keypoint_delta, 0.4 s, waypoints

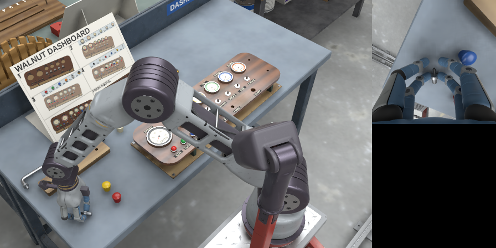R -327 1167 697, 1 100 0, 14 -1 99, 17, tips 18 -16 146, 18 16 147, -18 15 149, -18 -14 149. Base. Camera 1184, 0 74 67, 100 0 0

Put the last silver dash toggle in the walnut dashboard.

R581441621534480439534496428t500500500i500500500m500485495r500514494 B500500500
